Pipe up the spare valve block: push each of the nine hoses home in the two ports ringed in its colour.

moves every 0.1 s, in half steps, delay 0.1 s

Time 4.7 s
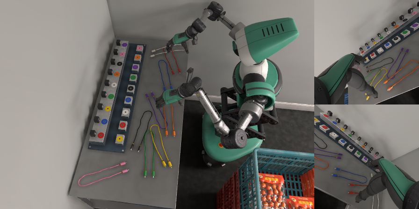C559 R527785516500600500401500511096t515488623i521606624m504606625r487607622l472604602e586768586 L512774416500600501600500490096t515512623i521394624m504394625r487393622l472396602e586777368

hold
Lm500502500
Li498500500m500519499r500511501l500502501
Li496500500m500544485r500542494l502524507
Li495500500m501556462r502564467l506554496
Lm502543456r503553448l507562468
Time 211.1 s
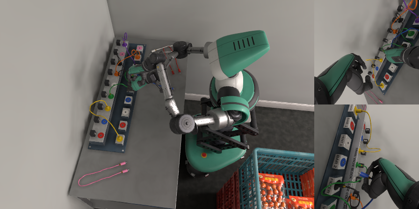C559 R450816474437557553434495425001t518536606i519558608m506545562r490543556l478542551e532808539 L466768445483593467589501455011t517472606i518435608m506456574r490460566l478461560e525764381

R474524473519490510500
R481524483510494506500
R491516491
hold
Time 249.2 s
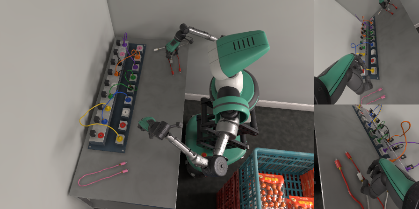C559 R521839557501600493415497448008t517530605i518563607m506543573r490540565l478539559e615828575 L484783381476597491536500407012t517472607i517434608m506456574r490460566l479461560e561788339

R505476497475522489500
R503488480475522489500m500500501r500500501
R501500456475522489500
R499510436475522489500
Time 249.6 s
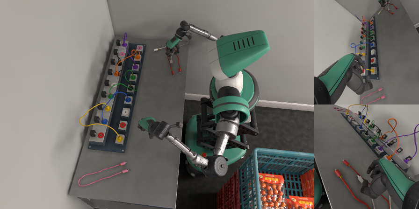C559 R522837550507596474407497463011t517529606i518565608m506543575r490540566l479539559e614830574 L484783381476597491536500407012t517472607i517434608m506456574r490460566l479461560e561788339

R498522421475522489500e513516486
R496532418476522490500
R496540427477518492500
R498544442483514494500
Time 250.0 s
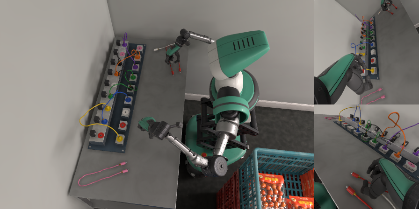C559 R521843535509591459403498476011t517529606i518565608m506543575r490540566l479539559e617834570 L484783381476597491536500407012t517472607i517434608m506456574r490460566l479461560e561788339

R498542464491510496500
R499534482
R499520494
hold
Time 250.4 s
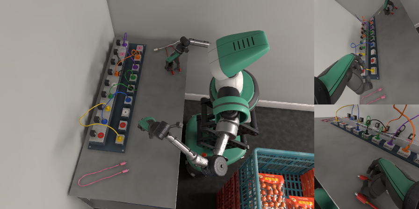C559 R521850529509589455402500480011t517529606i518565608m506543575r490540566l479539559e619836568 L484783381476597491536500407012t517472607i517434608m506456574r490460566l479461560e561788339

R499500503498500501500
R501498502
hold
hold
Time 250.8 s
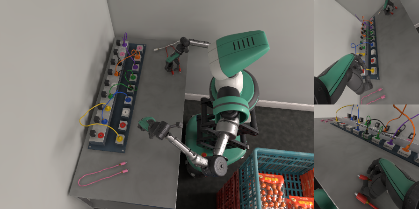C559 R521850529508588454402499480011t517529606i518565608m506543575r490540566l479539559e619836567 L484783381476597491536500407012t517472607i517434608m506456574r490460566l479461560e561788339

hold
R497502499
R493504499500502500500
R496508500
R500514500
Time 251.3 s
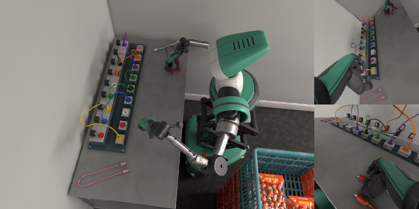C559 R520851529508588454402499481011t517529606i518565608m506543575r490540566l479539559e619836567 L484783381476597491536500407012t517472607i517434608m506456574r490460566l479461560e561788339

R502516499
R500514500
R498508501
R500504500
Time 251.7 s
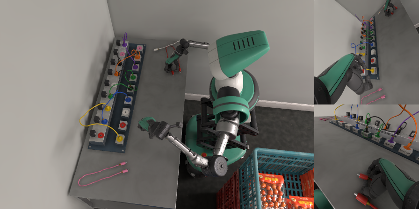C559 R520854529508588454402499481011t517529606i518565608m506543575r490540566l479539559e620837566 L484783381476597491536500407012t517472607i517434608m506456574r490460566l479461560e561788339

hold
Rt500503500i500497500
Rt500505500i500495500
hold
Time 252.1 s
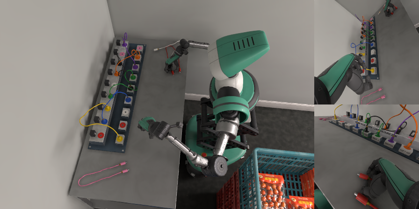C559 R520854529508588454402499481007t517531606i518563608m506543574r490540566l479539559e620837566 L484783381476597491536500407012t517472607i517434608m506456574r490460566l479461560e561788339

Ri500495500
Rt500502500i501495500
Rt501502498i501495498m500500499r500500499
Rt502513492i503486491m500500497r500500497l500500498
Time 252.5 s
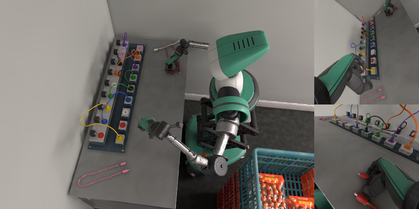C559 R520854529508588454402499481003t518533606i518559608m506543574r490540566l479539559e620837566 L484783381476597491536500407012t517472607i517434608m506456574r490460566l479461560e561788339

Rt503524484i505478483
R500498500t504526482i506477481m500500497r500500497l500500497
R500492500t504527482i506475481m500500497r500500497
R500484500m500500497r500500497l501500498
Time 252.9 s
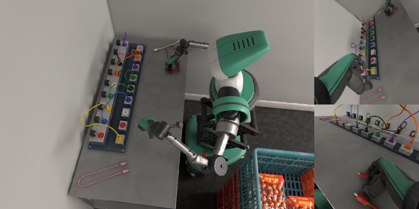C559 R520853529508588454402499481001t518535605i518558607m506543571r490540563l479539556e620837567 L484783381476597491536500407012t517472607i517434608m506456574r490460566l479461560e561788339

R500472500m500500497r500500497l501501498
R500464500i506474480m500500497r500500497l500501498
R502474499
R500490500m500500497r500501497l500500498
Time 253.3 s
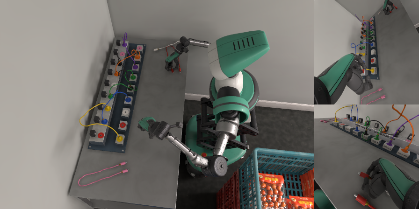C559 R520848529508588454402499481000t518536605i518558608m506543567r491540559l479540554e618836568 L484783381476597491536500407012t517472607i517434608m506456574r490460566l479461560e561788339

R500498500
Rm500500497l500501498
hold
Rm500501498r499501499l500501499
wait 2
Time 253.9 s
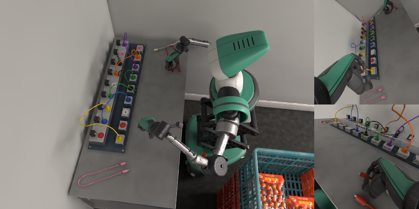C559 R520847529508588454402499481001t518536606i518558608m506544563r490542557l478541552e618836568 L484783381476597491536500407012t517472607i517434608m506456574r490460566l479461560e561788339

R494474490m500501500r500501499l500500499 L486502517497490504500
R489450476502498503500 L472508536494480510500
R481444462507490512500 L458512553492476514500
R477450451512482521500 L451514559492472514500
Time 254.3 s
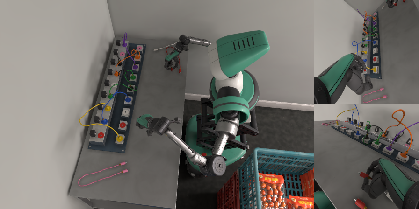C559 R517838523505590457403494476001t518536606i518558608m506545563r490542556l478541551e612834572 L477785388471594483549499413012t517472607i517434608m506456574r490460566l479461560e557789340

R475458447514478524500 L451512559493472516500
R474466448515478526500 L455512555493474516500
R473468447513478527500 L466508542492478514500
R471470443513478527500 L479504528494482510500
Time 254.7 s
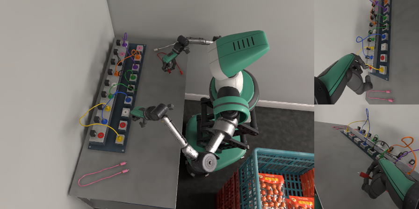C559 R512832514495594466410482462001t518536606i518558608m506545563r490542556l478541551e601829577 L468787397467591473563499422012t517472607i517434608m506456574r490460566l479461560e548790345

R469470440513478527500 L490502515497490506500
R465472437513478527500
R460472433513476527500
R457474430513476527500
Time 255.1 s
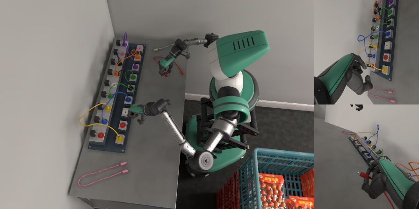C559 R503825499480595475424469442001t518536606i518558608m506545563r490542556l478541551e586826577 L467787399466589470566500425012t517472607i517434608m506456574r490460566l479461560e547790347

R455476427513478527500
R454478425513478527500
R451478424513478527500
R448480423513478527500
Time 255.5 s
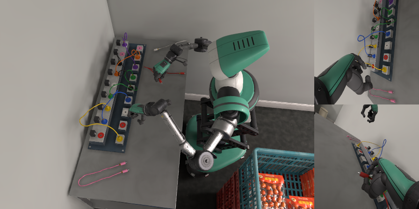C559 R492820483466592481441463428001t518536606i518558608m506545563r490542556l478541551e568829568 L467787399466589470566500425012t517472607i517434608m506456574r490460566l479461560e547790347

R447482422513476527500
R446484423513476527500
R446486423513478527500
R444488424511478528500
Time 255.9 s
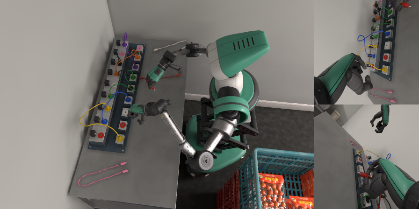C559 R480817467452586483462462416001t518536606i518558608m506545563r490542556l478541551e553829557 L467787399466589470566500425012t517472607i517434608m506456574r490460566l479461560e547790347

R444490424513476527500
R443492426513476527500
R444494428513478527500
R443496431513478527500
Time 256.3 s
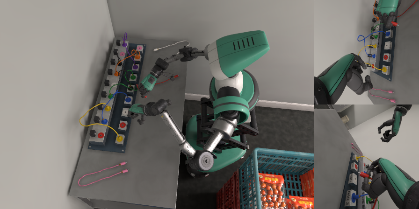C559 R467815452439578482483466407001t518536606i518558608m506545563r490542556l478541551e543825545 L467787399466589470566500425012t517472607i517434608m506456574r490460566l479461560e547790347

R444498433513476527500
R445502434513476527500
R447504438513476527500
R449506441513476527500
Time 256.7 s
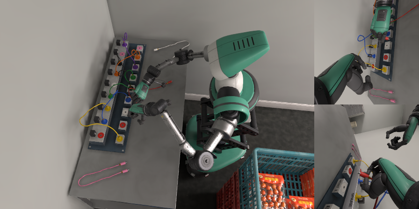C559 R456815440430568479503474404001t518536606i518558608m506545563r490542556l478541551e535820534 L467787399466589470566500425012t517472607i517434608m506456574r490460566l479461560e547790347

R452508447513478527500
R454510450513478527500
R459512454513476527500i506474478r500501500
R461516458513476527500
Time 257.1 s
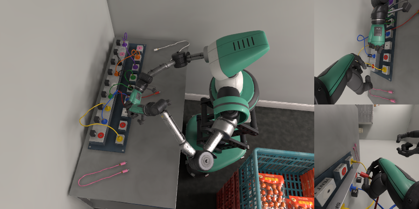C559 R446817430422556473523486404001t518536606i518558608m506545563r490542556l478541551e531815524 L467787399466589470566500425012t517472607i517434608m506456574r490460566l479461560e547790347

R463522461512478525500
R466526464511480524500
R474530473507486517500e498490463
R484528484505494509500e497490479
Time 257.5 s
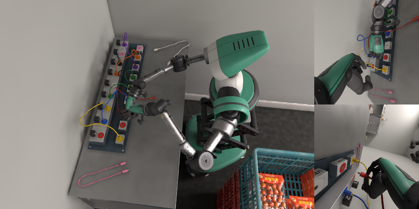C559 R439822422418546466537498407001t518536605i519558608m506545563r490543556l478541551e530812514 L467787399466589470566500425012t517472607i517434608m506456574r490460566l479461560e547790347

R493518495e498494492
Re499498498
hold
hold
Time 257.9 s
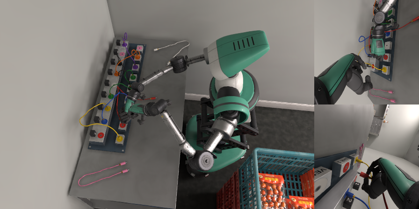C559 R437825421417545466538500407001t518536605i519558608m506545563r490543556l478541551e529812513 L467787399466589470566500425012t517472607i517434608m506456574r490460566l479461560e547790347

hold
hold
hold
hold
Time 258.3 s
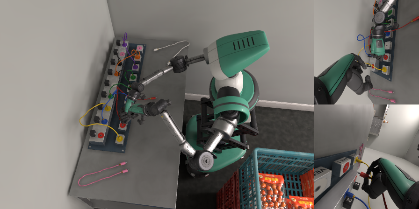C559 R438825421417545466538500407001t518536605i519558608m506545563r490543556l478541551e529812513 L467787399466589470566500425012t517472607i517434608m506456574r490460566l479461560e547790347

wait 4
R501518497e500500500
R499536494e501500497
R499546494e500502496
R499544494e501502493
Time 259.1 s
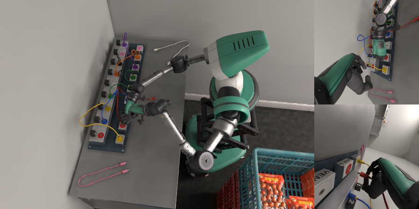C559 R437831420417545466538500407001t518536605i519558608m506545563r490543556l478541551e529812513 L467787399466589470566500425012t517472607i517434608m506456574r490460566l479461560e547790347

R500530496e500500496
R499516498t503525483e497496499
R501510502
R501510502
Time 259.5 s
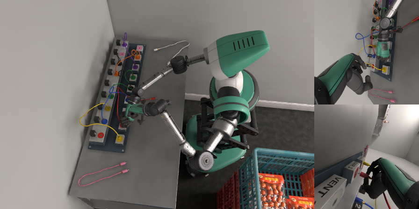C559 R437836420417545466538500407001t518536606i519558608m506545563r490543556l478541551e529812512 L467788399466589470566500425012t517472607i517434608m506456574r490460566l479461560e547790347

R503508501e499496503
R503508501e498494505
R504510503499500498500e499500507
R505512504496500497500e500504509
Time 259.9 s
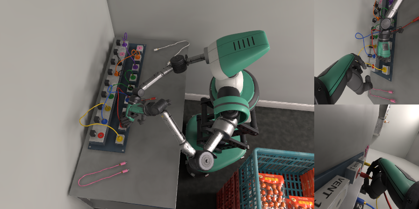C559 R437836420417545466538499407001t517536606i519558608m506545563r490543556l478541551e529811513 L467787399466589470566500425012t517472607i517434608m506456574r490460566l479461560e547790347

R505512504496500497500
R505514504496498497500
hold
hold
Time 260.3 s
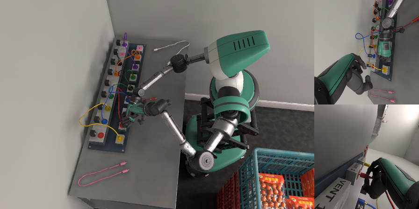C559 R438837420418545464538495408001t515536606i518559608m506545563r490543556l478541551e530812514 L467787399466589470566500425012t517472607i517434608m506456574r490460566l479461560e547790346

hold
hold
hold
hold
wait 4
